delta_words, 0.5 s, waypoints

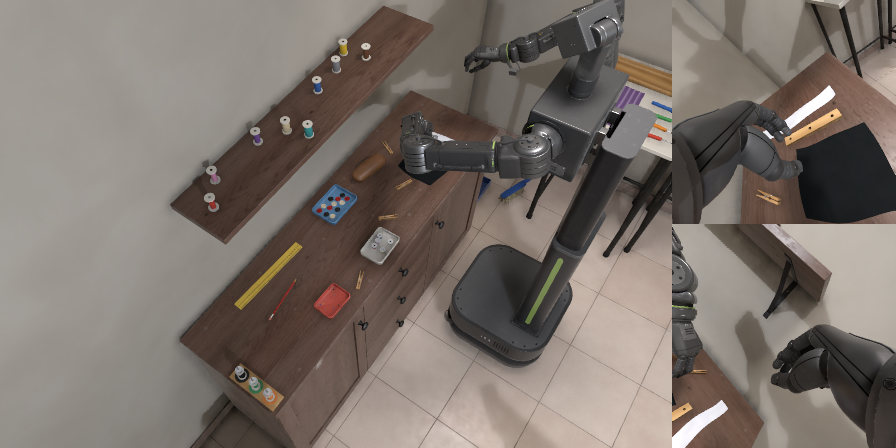R 376 1324 1508, -48 87 14, -83 -50 25, 4, tips 12 31 105, 20 47 105, 5 48 105, -9 34 56, -18 33 50. L 225 1550 1393, 0 100 0, -45 0 -89, 35, tips 12 -16 104, 20 -63 105, 5 -63 105, -8 -33 56, -18 -33 50. Base. Camera 1903, -6 83 55, 100 7 0

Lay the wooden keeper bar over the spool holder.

R right 0 tipaway 0 open 1t500500499i501500501m500500500r500500500l500500500 L right 52 down 76 away 63 cw 11t500500500i500500500m500500500r500500500l500500500 B500500500
